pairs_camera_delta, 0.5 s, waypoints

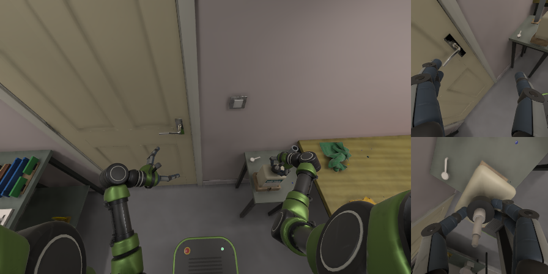R 405 179 981, -6 51 86, 65 68 -36, 38, tips 0 -27 144, 12 28 146, -12 28 146. L -175 118 767, 38 -30 87, 64 77 -2, 126, tips 0 75 145, 12 -74 147, -12 -74 147. Base. Camera 1138, 0 -57 -82

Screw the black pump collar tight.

R: position x=-1 y=+0 z=-2 rotation rx=+0.4 ry=+5.8 rz=+9.0 grip=-15 thumb thumb_x=+0 thumb_y=+30 thumb_z=-13 index index_x=+0 index_y=-25 index_z=-8 middle middle_x=+0 middle_y=-26 middle_z=-8 | L: position x=-1 y=+0 z=+0 rotation rx=+0.1 ry=+0.0 rz=+0.0
